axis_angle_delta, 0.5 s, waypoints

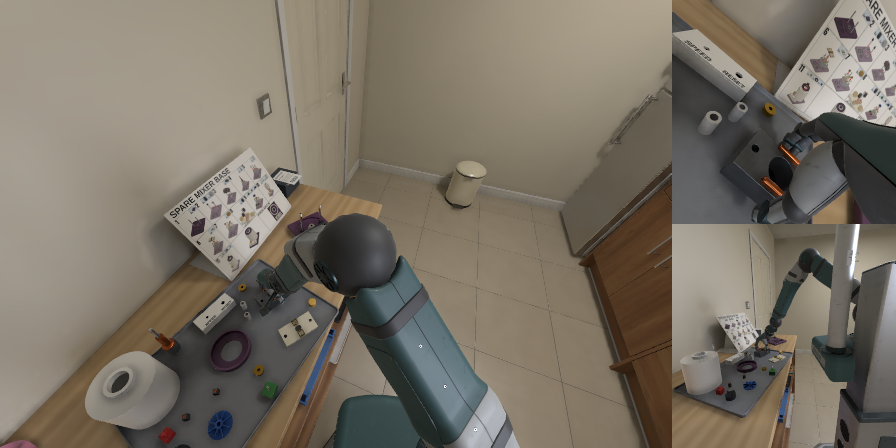R 392 475 35, 4 -1 -100, 55 84 1, 69, tips 15 5 124, 24 89 125, 7 89 126. Base. Camera 19 190 780, 69 15 -71, 21 -98 0

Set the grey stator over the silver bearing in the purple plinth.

position: 0.0 0.0 0.0; rotation: 0.14 -0.79 -0.59 0.2; gripper: 5.6; thumb: 0.0 0.6 0.0; index: 0.0 -0.8 0.0; middle: 0.0 -0.7 0.0
base: 0.0 0.0 0.0
